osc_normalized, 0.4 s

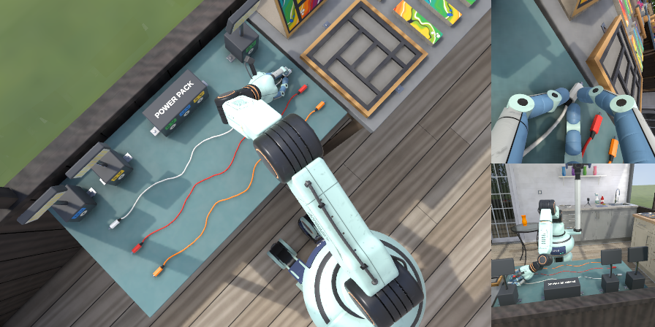R 524 -281 837, -2 -84 -54, -87 -25 42, 12, tips 0 -14 146, 13 7 146, -12 7 147. Base. Camera 292 104 1914, 10 -10 -99, -69 -73 0

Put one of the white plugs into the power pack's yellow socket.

[0.005, -0.005, -0.012, 0.000, 0.000, 0.000, 0.94, 0.000, 0.028, 0.005, -0.024, -0.016, -0.002, 0.027, -0.021, 0.000, 0.000, 0.000, 0.000]
